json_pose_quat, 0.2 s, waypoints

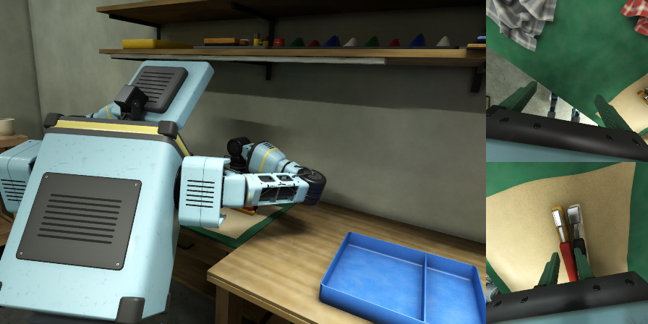R 423 -291 50, 0 0 -100, 89 -46 0, 29. L 476 81 169, 0 0 -100, 0 -100 0, 110. Base. Camera -710 -414 513, 96 9 -27, 11 -99 5
{"right": {"position": [0.423, -0.291, 0.050], "rotation": [0.000, -0.855, -0.519, -0.001], "gripper": 0.029}, "left": {"position": [0.476, 0.081, 0.169], "rotation": [0.000, 1.000, 0.000, 0.000], "gripper": 0.110}, "base": [0.000, 0.000, 0.000]}

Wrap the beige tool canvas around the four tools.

{"right": {"position": [0.423, -0.291, 0.075], "rotation": [-0.004, -0.856, -0.517, 0.001], "gripper": 0.036}}
